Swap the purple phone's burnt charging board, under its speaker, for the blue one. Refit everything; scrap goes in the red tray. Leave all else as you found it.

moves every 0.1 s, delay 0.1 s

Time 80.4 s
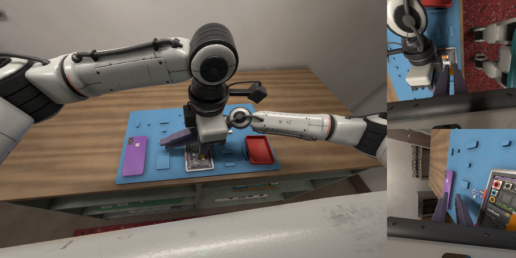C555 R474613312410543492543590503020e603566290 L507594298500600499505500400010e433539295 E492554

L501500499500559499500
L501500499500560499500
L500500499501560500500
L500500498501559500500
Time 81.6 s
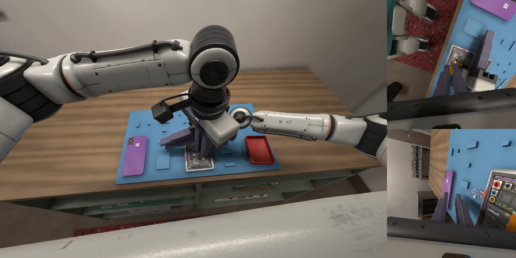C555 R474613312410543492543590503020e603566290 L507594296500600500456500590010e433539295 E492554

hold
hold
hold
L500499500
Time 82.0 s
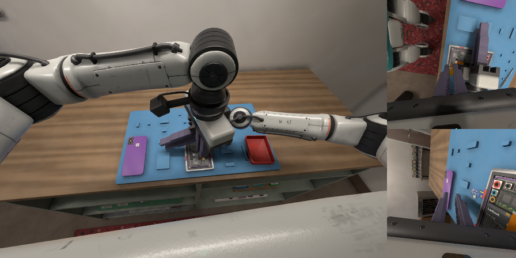C554 R474613312410543492543590503020e603566290 L507595296500600500461500592010e433539295 E492554

L500498500
hold
L500500501
L500502501
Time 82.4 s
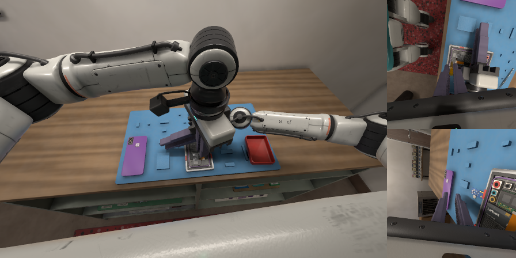C555 R474613312410543492543590503020e603566290 L507594296500600500460500592010e433539295 E492554

L500503500
L500502500
hold
hold
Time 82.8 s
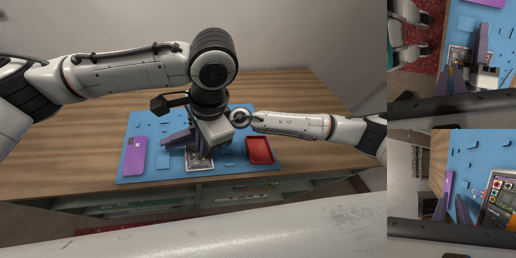C554 R474612312410543492543590503020e603566290 L507595296500600500460500592010e433539295 E492554

hold
hold
L501502500500475500500
L501501500500450500500
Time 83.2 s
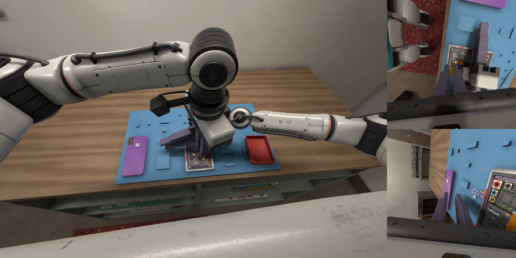C554 R474613312410543492543590503020e603566290 L507595296500600500460500592010e433539295 E492554

L501501500500441500500
L501501500500440500500e499499500
L501501500500441500500e499487501
L500501501500441500500
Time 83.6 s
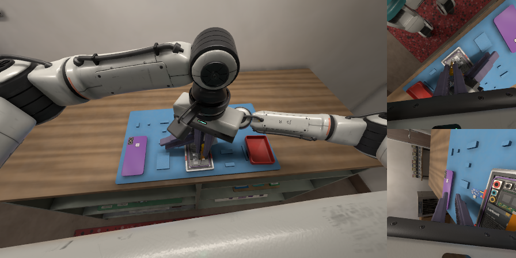C554 R474613312410543492543590503020e603566291 L507595297499600500403499523010e433537295 E492554

L500501501500440500500
L500501501500440500500
L500501500500441500500
L499501500500441500500e498499499
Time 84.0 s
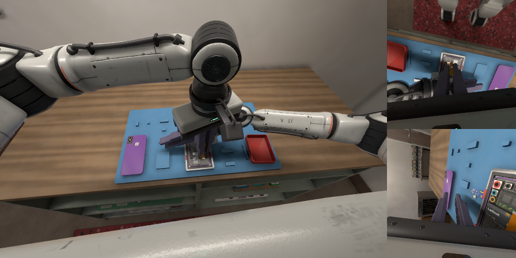C555 R474611312410543492543590503020e603565291 L507593297500600500415500447010e433535295 E492554

L499501501500441500500
L500502501500441500500
L500502500499440499500
L499501500499440499500e499499500
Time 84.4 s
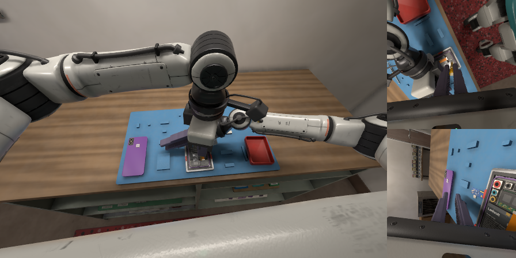C554 R474614312410543492543590503020e603567290 L507596297500600500488500401010e433538295 E492554

L499501500500441500500
L499501499500441500500
L499501499500441500500
L500501499499441500500
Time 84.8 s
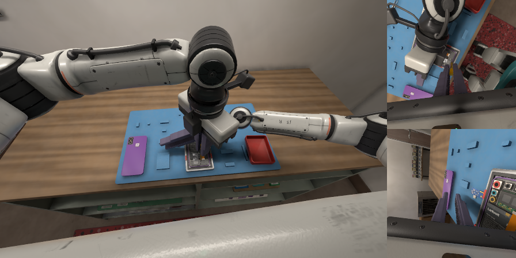C555 R474612312410543492543590503020e603566290 L507594297500600501570500429010e432537295 E492554

L500501499499441500500
L500501499499441500500
L500501499500441499500e500500500
L500501499500440499500
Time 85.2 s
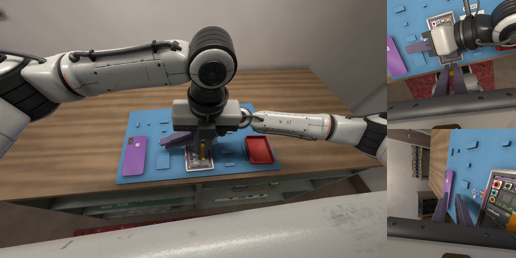C555 R474612312410543492543590503020e603566290 L506594297500600500599500510010e432538295 E492554

L501501499500440499500
L501501499500445500500
L501501500500466500500
hold
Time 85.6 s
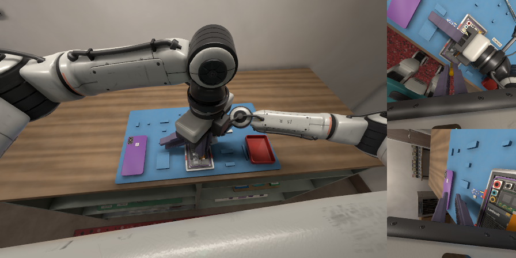C554 R474612312410543492543590503020e603565291 L507594297500600501556500583010e433538295 E492554

L500501500500498499500
hold
hold
hold
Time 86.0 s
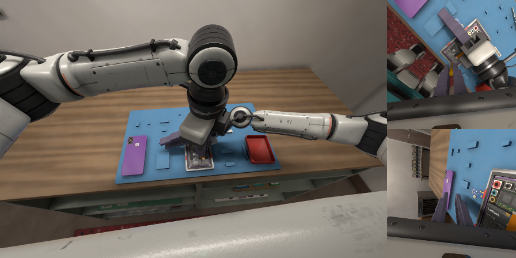C554 R474612312410543492543590503020e603565291 L506594297500600501546499589010e432538295 E492554

L500499500
L500497501500505500500
L500498501500526500500
L501499501500548500500
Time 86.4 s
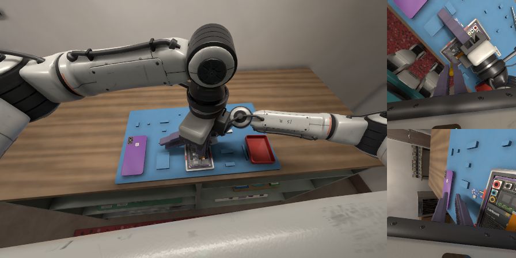C555 R474612312410543492543590503020e603565290 L506593297500600501548499588010e432538295 E492554

L501500501500557500500e500496500
L501500501500559500500
L501500500500559500500
L501500500500559500500
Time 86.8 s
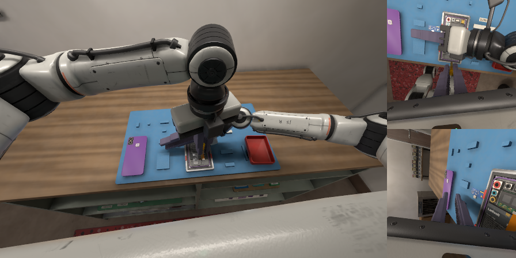C554 R474613312410543492543590504020e603566290 L507594297501600500596499527010e432538295 E492554

L501499500500559500500
L500500500500560500500
L500500500501560500500
L501500499501559500500
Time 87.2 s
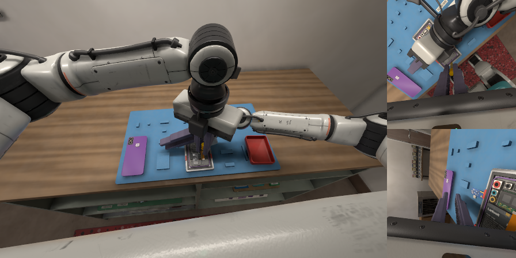C555 R474613312410543492543590503020e603566290 L507594297501600499581499441010e432538295 E492554

L501500499500559500500e501496500
L500500499500559501500
L500500499501559500500
L500500499500560500500
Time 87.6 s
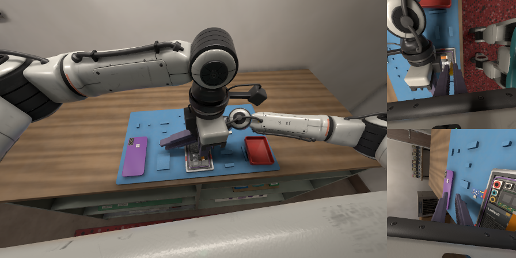C554 R474614312410543492543590503020e602567290 L507595297500600499505499400010e433538295 E492554

L500500500500560500500
L500500499500559500500
L499500499500559500500
L499500499500559500500
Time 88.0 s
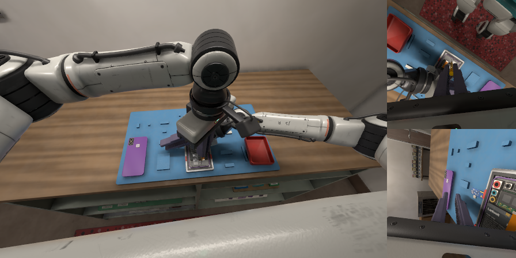C555 R474614312410543492543590503020e602567290 L507595296500600500425499434010e433538295 E492554

L499500500500559499500
L499500500500559499500
L499500500500559500500
L499500501501560500500
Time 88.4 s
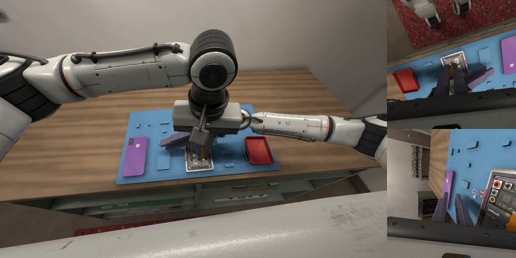C555 R474614312410543492543590503020e602567290 L507595296500600500402500517010e432538295 E492554

L499500501500560500500
L499500501500555500500
L499502500500534500500
L500504500500512500500
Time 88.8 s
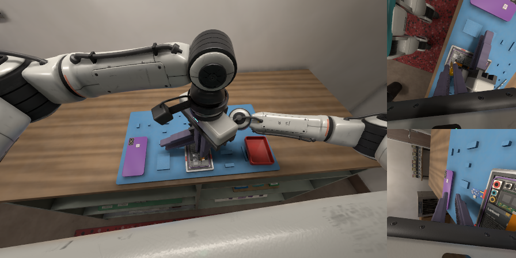C555 R474614312410543492543590503020e602567290 L506595297500600500456500590010e432538295 E492554

hold
hold
hold
hold
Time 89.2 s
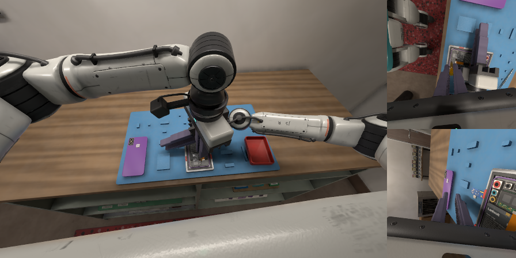C554 R474614312410543492543590503020e602567290 L506596297500600500460500592010e432539295 E492554

R500499500 L500500500500475500500
L501500500500450500500
L501501500500441500500
L501501500500441500500
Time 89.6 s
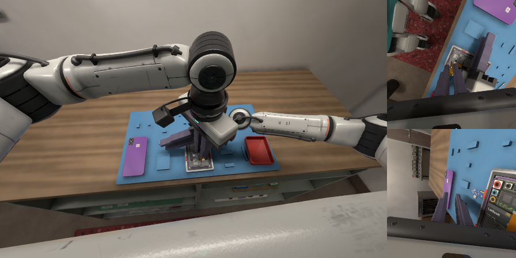C555 R474614312410543492543590503020e603567290 L506596297500600500430500571010e432539295 E492554

L501501500500441500500
L502501500500441500500
L501500500500440500500e501500500
L501500500500440500500
